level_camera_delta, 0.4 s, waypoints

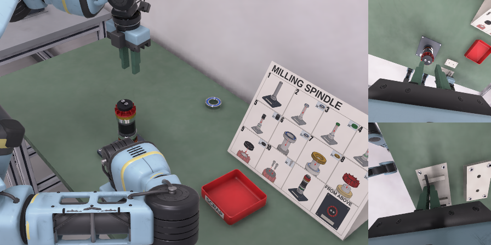R -141 988 813, 0 100 0, 77 0 63, 5. L -135 701 1069, 0 100 0, 76 0 -65, 28. Base. Camera 1006, 0 64 77, 100 -1 0

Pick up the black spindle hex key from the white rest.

R500475502500501502495 L500500500 B500500500
